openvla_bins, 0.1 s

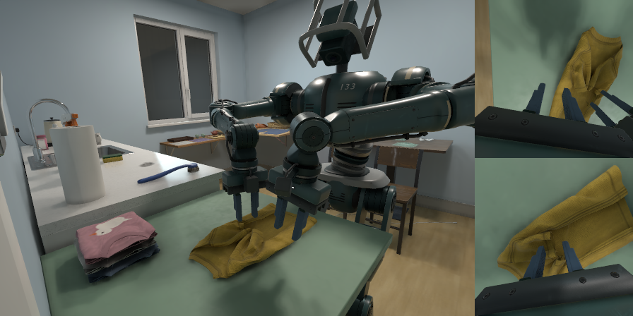R 25 149 613, 5 97 23, 92 -13 36, 34. L 105 146 481, -10 92 37, -69 -33 65, 34. Base. Camera 1182, -5 -97 -23

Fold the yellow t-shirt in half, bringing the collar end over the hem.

128 130 127 128 128 128 79 128 128 128 128 128 128 79 128 128 128
